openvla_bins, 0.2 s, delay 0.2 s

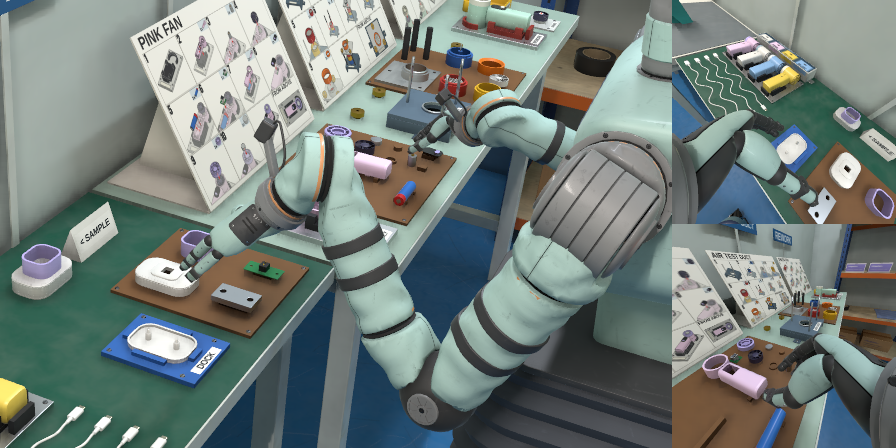R 136 -137 1881, -75 45 48, 27 -46 85, 19, tips 13 16 105, 13 58 105, 5 36 62. L -145 23 1377, -32 19 93, 69 -63 36, 81, tips 13 10 103, 18 -89 104, 3 -90 105. Base. Camera 897, 10 -86 -50

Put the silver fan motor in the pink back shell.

146 124 149 129 124 126 39 128 128 129 128 129 129 128 128 128 128 128 128 128 128 128 255 128 128 128 128 128 128 128 128 128 128 128 128
